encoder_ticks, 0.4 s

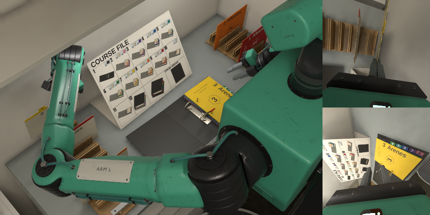R joints 55 87 -105 134 -6 -26 -8, 404 -323 1012, 63 35 -70, -67 -22 -71, 28. L joints 65 31 -67 82 52 -95 -46, 712 226 1087, 21 18 -96, 98 -3 21, 0. Torso joints 836. Base. Camera -86 574 2086, 42 -43 -79, -72 -70 0
2673,3037,850,3568,1977,1747,1954,28,2792,2403,1287,2984,2640,970,1520,0,836,0,0,2048

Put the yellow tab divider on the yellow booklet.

2629,3018,834,3597,1778,1652,1968,28,2764,2511,1300,3298,2518,968,1680,0,835,0,0,2048
